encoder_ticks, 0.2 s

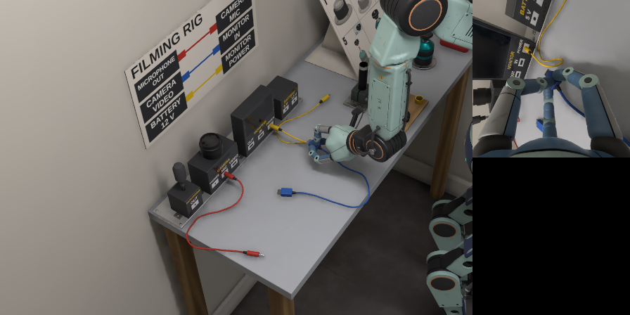R joints -32 43 129 -115 58 -3, 447 90 51, 70 -42 -58, -50 30 -82, 7, tips 0 -4 139, 15 3 144, -15 2 144. Torso joints 280. Base. Camera 233 1287 1309, 24 -64 -73, -96 -25 -9
1682,2538,3520,734,2706,2010,7,0,-4,139,15,3,144,-15,2,144,280,0,0,2048

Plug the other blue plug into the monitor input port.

1682,2538,3521,735,2707,2009,17,0,7,132,-19,-9,119,19,-11,118,280,0,0,2048
